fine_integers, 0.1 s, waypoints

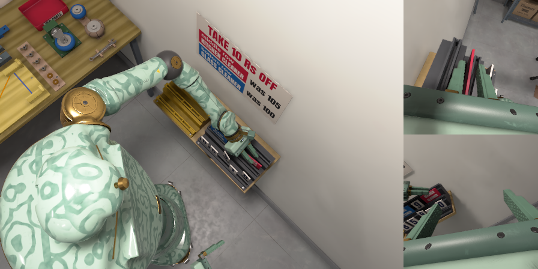R 326 -219 220, 90 32 -29, 28 -94 -18, 110. L 515 113 135, 44 -62 -64, -82 -58 0, 21. Base. Camera 250 -129 1373, 7 29 -95, 97 -23 0
32608,-21898,22019,-22953,-1771,-16473,11000,51465,11266,13475,22591,-11682,10495,2090,0,0,0

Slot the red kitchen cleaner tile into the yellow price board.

32576,-21834,22065,-22950,-1772,-16479,11000,51509,11362,12034,22674,-11741,10437,2090,5,47,1
